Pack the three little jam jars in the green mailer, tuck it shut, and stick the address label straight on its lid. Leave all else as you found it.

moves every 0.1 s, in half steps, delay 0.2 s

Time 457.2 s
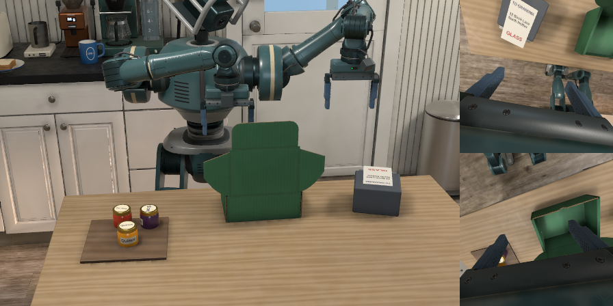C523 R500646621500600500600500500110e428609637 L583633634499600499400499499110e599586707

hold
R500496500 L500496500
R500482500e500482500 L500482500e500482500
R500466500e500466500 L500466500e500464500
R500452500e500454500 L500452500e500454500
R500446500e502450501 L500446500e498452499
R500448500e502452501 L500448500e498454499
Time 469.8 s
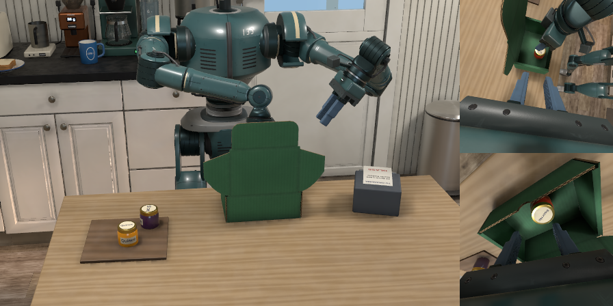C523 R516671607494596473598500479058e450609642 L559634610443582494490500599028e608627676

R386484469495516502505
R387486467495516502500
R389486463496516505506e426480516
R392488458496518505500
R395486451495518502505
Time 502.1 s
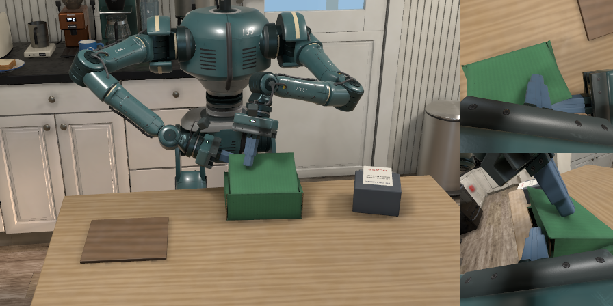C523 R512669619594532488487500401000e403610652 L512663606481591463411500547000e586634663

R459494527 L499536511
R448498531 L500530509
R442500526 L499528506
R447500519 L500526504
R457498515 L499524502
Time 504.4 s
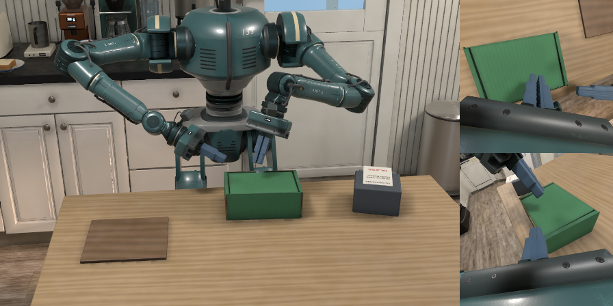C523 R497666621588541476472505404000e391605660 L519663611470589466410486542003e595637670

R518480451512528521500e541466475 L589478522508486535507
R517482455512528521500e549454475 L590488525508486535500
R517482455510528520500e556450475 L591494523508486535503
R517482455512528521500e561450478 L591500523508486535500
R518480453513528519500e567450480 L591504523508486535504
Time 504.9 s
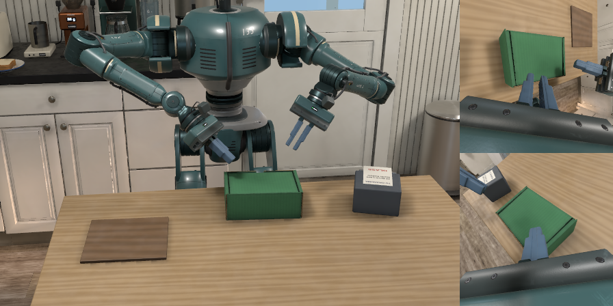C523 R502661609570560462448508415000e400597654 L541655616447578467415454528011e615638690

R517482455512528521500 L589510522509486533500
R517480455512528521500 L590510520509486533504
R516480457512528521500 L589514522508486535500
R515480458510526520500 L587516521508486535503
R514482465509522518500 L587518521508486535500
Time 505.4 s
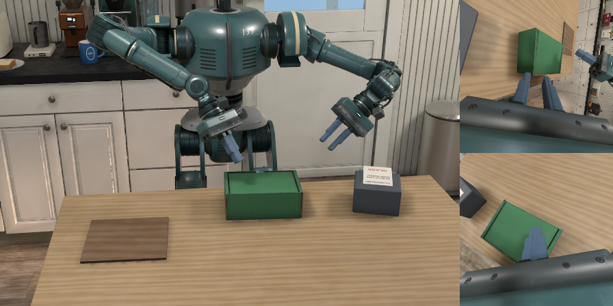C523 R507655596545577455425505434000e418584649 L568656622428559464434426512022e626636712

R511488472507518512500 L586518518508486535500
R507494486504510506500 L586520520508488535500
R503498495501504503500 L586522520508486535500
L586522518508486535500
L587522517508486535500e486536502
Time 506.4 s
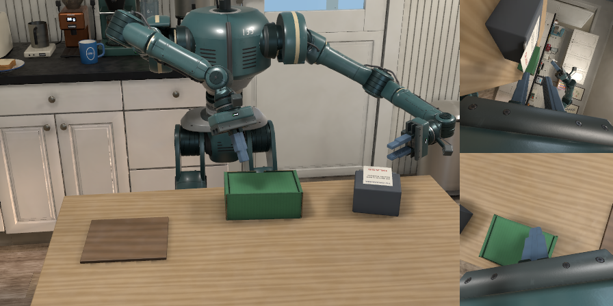C523 R510652589528585455415500447000e432581647 L614667632415513448491401489025e624645725

hold
L498500499500500500500
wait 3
L498500499
L497500501
L497500501
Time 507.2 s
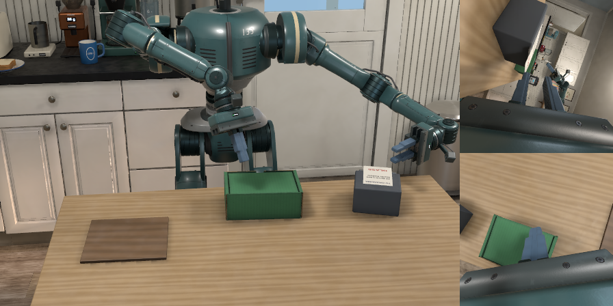C523 R510652589528585455415500447000e432581647 L615668631416510447497401486025e622649723

hold
hold
L488512492
L475524484500500500497
L468528478
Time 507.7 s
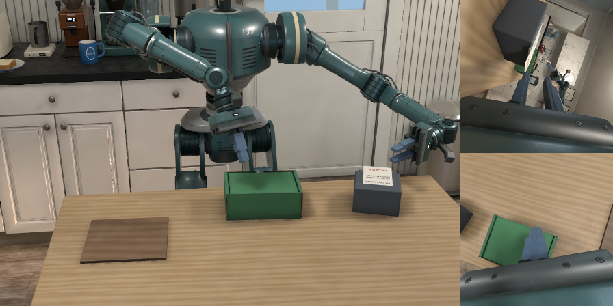C523 R510652589528585455415500447000e432581647 L614668631416510447497401486025e622649723

L468522478
L467514480
L469506481
L481502489
L494502495500500500497
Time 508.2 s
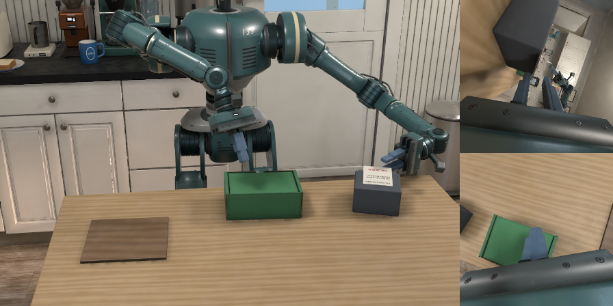C523 R510652589528585455415500447000e432581647 L606673625416510447497401487022e619653721

hold
L500500500500500500478
hold
hold
hold
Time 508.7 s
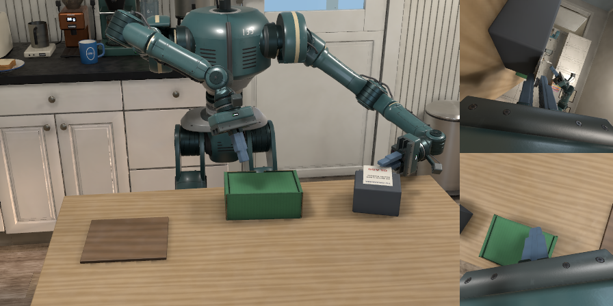C523 R510652589528585455415500447000e432581647 L604674624416510447497401487011e618654720

hold
hold
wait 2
L500486500
L500470500
L500448500
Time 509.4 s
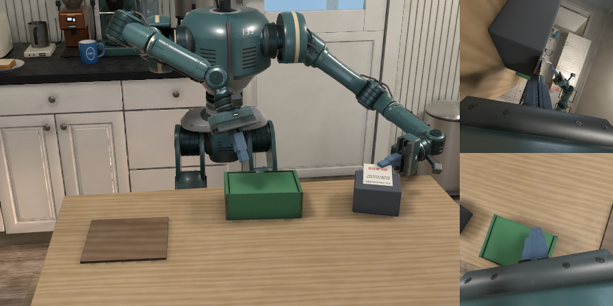C523 R510652589528585455415500447000e432581647 L604673624416510447497401486000e618654720

L496434500
L469438496500498500500e517476526
L438456491500494500500
L413476488500492500500
L402492487500492500500
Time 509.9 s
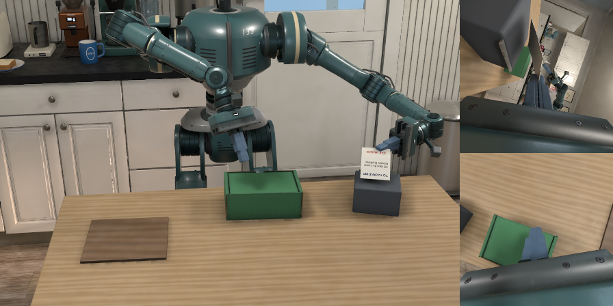C523 R510652589528585455415500447000e432581647 L602661624416510447497401486000e622649724

L395502488499490502500
L395502488499490502500e490516511
L393502488500490500500e493510501
L394502486498490499500e493510490
L394502486498490499500
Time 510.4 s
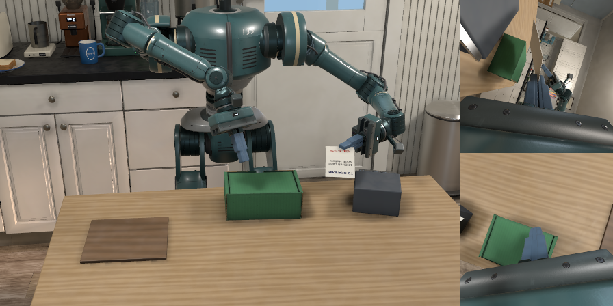C523 R510652589528585455415500447000e432581647 L573658621421510440499401486000e620652730

L394502486500490500500
L394502486500490500500
L400502486500492500500
L425500489500494500500
L454500494501496498500
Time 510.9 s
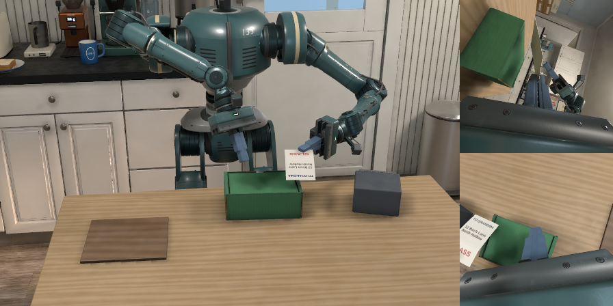C523 R510652589528585455415500447000e432581647 L545659618427510433500401486000e619654724

L469502496501496498500e509474467
L466500497500500500500e489512481
L464500496499500502500e462554500
L469504495500496500500e455566507
L468504494501494498500e446566506
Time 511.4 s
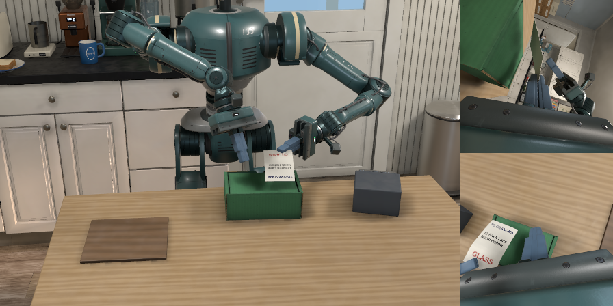C523 R510652589528585455415500447000e432581647 L533658616428510431500401486000e620650714

L455502492501494498500
L455502492500494500500
L473502496
hold
R500500500
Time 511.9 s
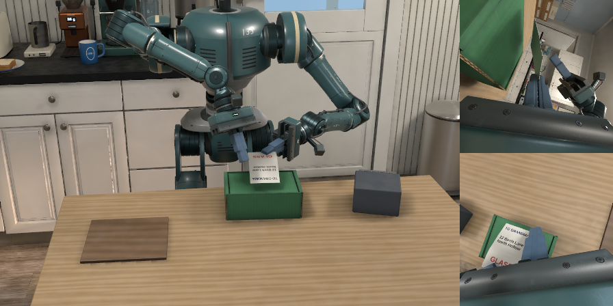C523 R510652589528585455415500447000e432581647 L522659615432510428501401486000e604668715

hold
R505504503 L502506501
R522516506 L502522501
R538528509 L503534504
R550536512e550512492 L501536503
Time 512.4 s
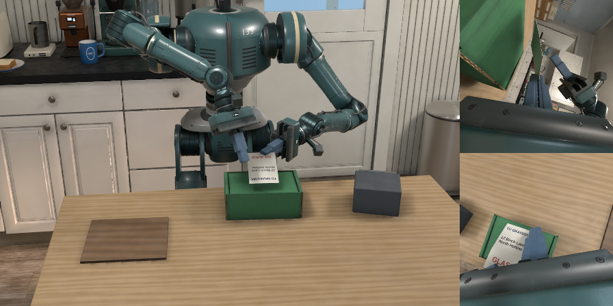C523 R511652589528585455415500447000e432582647 L522660615432510428501401486000e603669715

R552544516e556516493 L500532500
R547554513 L500530500
R532560508 L500522500
R515560505 L500512500
R504550502
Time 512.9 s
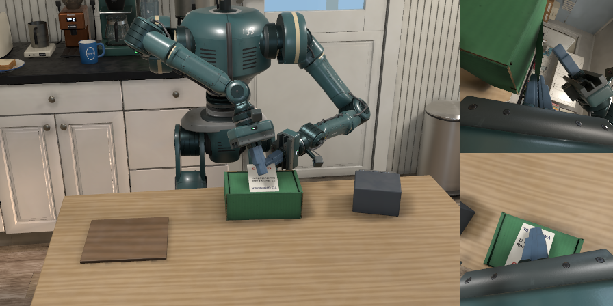C523 R523664592528585455415500447000e444586645 L523668615432510428501401486000e605668716

R500532500
R498516499
hold
L500500500500502500513
hold
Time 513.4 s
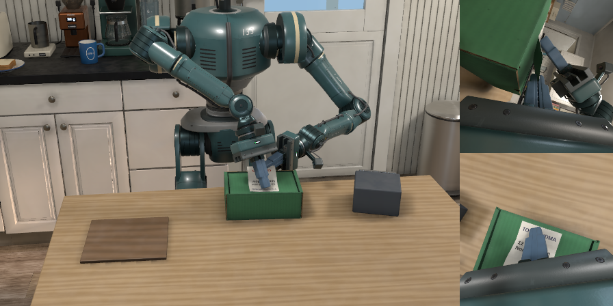C523 R524672593528584454415500447000e448592644 L523669615432510428501401486000e605668716

hold
hold
hold
hold
L515498516
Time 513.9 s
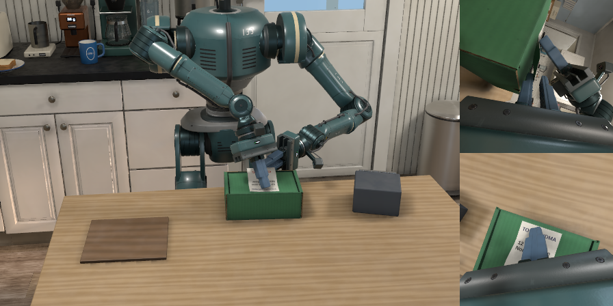C523 R524672593528584454415500447000e448592644 L523669615431510428500401486013e606667715

L531494532500500500504
R496510498 L549488545
R496508494 L561482553500502500513
R496500503 L571476546
R497490516 L579474528500500500513
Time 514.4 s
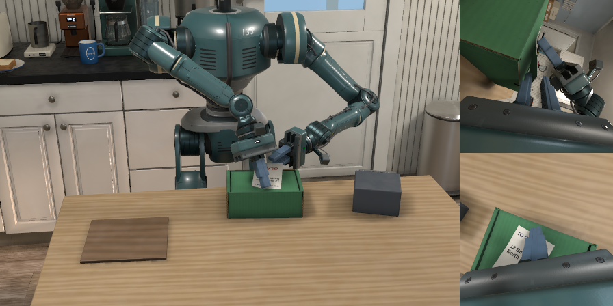C523 R525672593529585455415501447000e447592644 L528668620432510428500401486017e612662720

R496490538 L582472523
R498496552e497472507 L579470526500500500508
R500508542e505484504 L566474524
R500518518e506498501 L550482517
R498516504e503504499 L528492506
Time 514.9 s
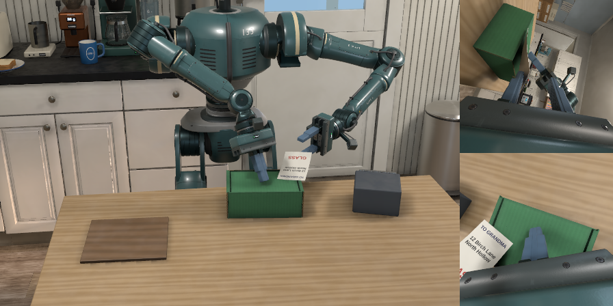C523 R524671600528585455415500447000e446588644 L549662629432510428500401486045e631628723

R499506502e501506498 L510498502
R498498508502500501500e497498501
R498490519
R497488539 L498500499
R500496553
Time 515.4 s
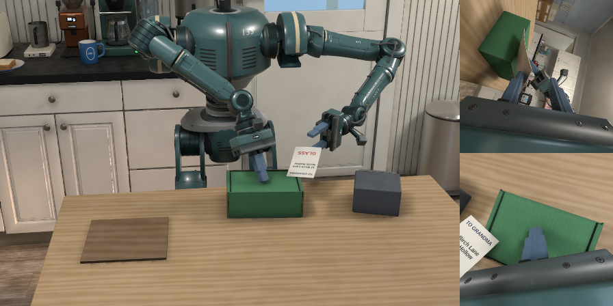C523 R524673603528585455415500447000e447587645 L556659631431510428500401486045e632621727

R498512541
R499518517
R500514504
hold
hold
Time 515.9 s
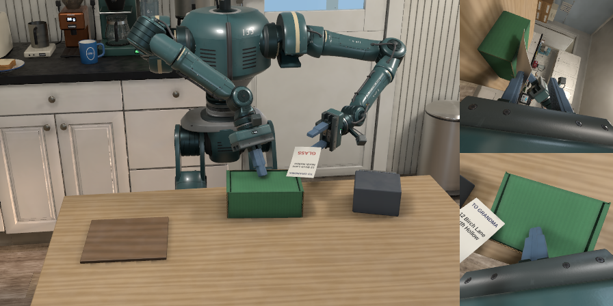C523 R523673611528585454415500447000e446586645 L556659631432510428500401486045e632621727

hold
hold
L503500499
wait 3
R499482502e497482505
R496458503502500501511e489466510
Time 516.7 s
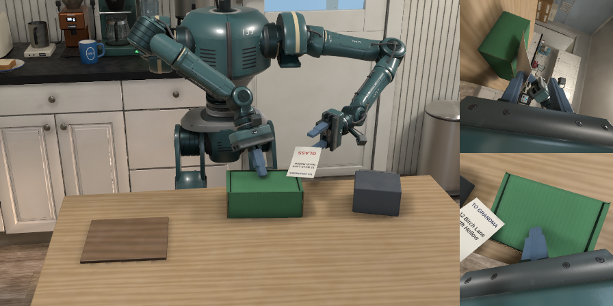C523 R523673611528584454415500447000e446586645 L556659631432510428500401486045e632621727

R480440506e469456514
R458444514500500500523e452456517
R446450517
R441456519500500500518
R440458520
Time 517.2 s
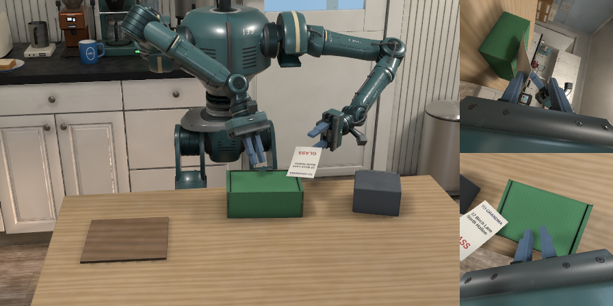C523 R519663613528585455415500447019e441577648 L556659631432510428500401486045e632621727

R440460520500500500512
R448466517
R458474514e458480524
R477488507502500501500
hold
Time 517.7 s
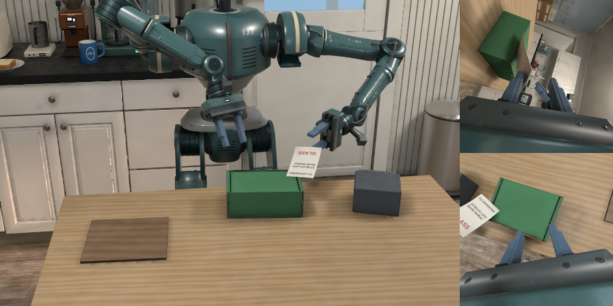C523 R504652619528584454415500447045e423570655 L556659631431510428500401486045e632621727

R500502500
hold
L500502500500500500497
L500506500
R500500500 L500512500500500500497
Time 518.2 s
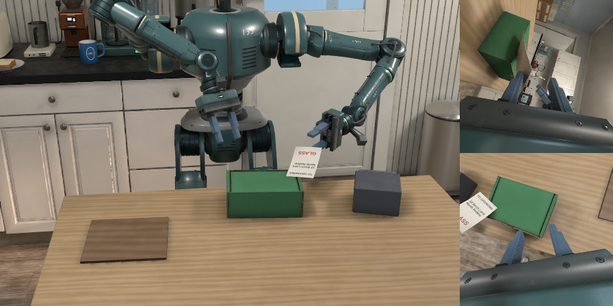C523 R501651620528585455415500447045e421568656 L556659631432510428500401486045e632621727

L499516502500500500497
L499518502500500500497
L501516503500500500497
L501512503500500500497
L499508502500500500497
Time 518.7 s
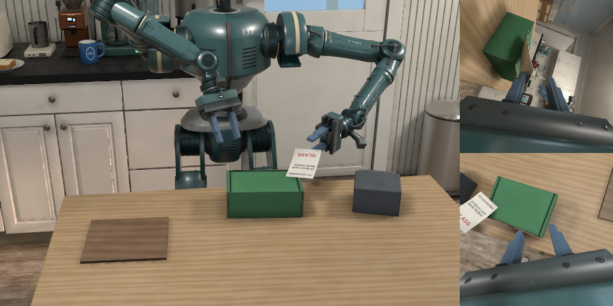C523 R501651620528585455415500447045e421568656 L556662631431510428500401486037e632622726

L500506500500500500497
L500504500500500500497
L500502500500500500497
L500500500500500500497
L500500500500500500497
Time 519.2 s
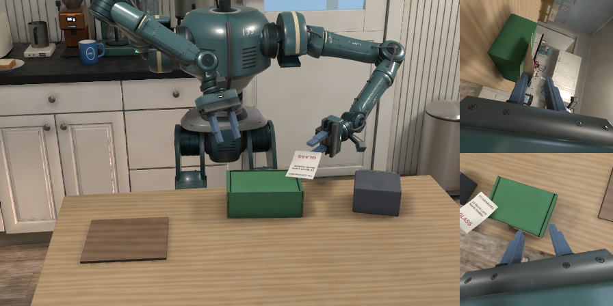C523 R501651620528585455415500447045e421568657 L556664632431510428500401486030e632623726

L500500500500500500497
L500500500500500500497
L500500500500500500497
L500500500500500500497
L500500500500500500497
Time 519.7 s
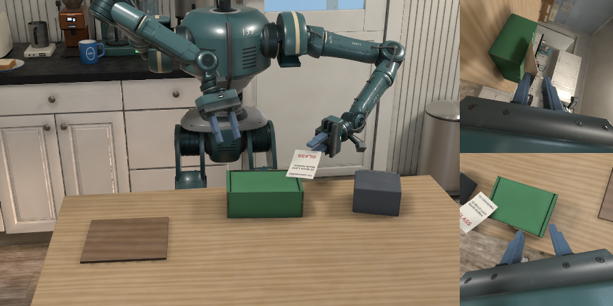C523 R501651620528585455415500447045e421568656 L556664632431510428500401486022e632623726

L500500500500500500497
L500500500500500500497
L500500500500500500497
L500500500500500500497
L500500500500500500497
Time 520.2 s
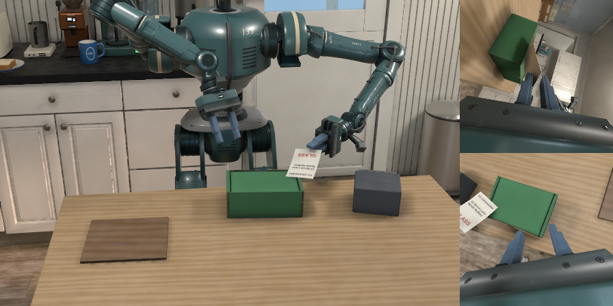C523 R501651620528585455415500447045e421568656 L556665632431510428500401486015e632623726

L500500500500500500497
hold
L500500500500500500497
hold
hold
